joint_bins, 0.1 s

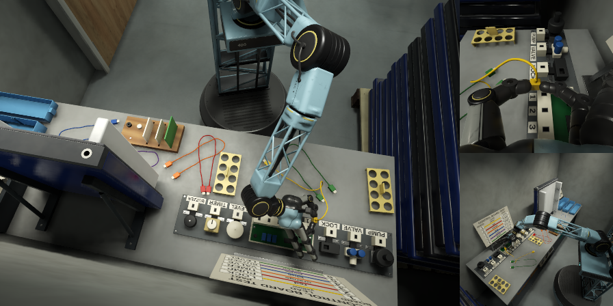R joints -13 66 -37 82 98 79 -41, 899 88 105, 27 76 -59, 93 -37 -5, 13, tips 0 -21 157, 30 126 156, 0 15 159, -30 126 156. Torso joints 465. Base. Camera 993 -209 1140, -36 3 -93, 15 99 -3

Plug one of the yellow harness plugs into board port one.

131 131 131 124 131 129 126 0 128 128 128 128 128 128 128 128 128 128 128 128 128 128 128 128
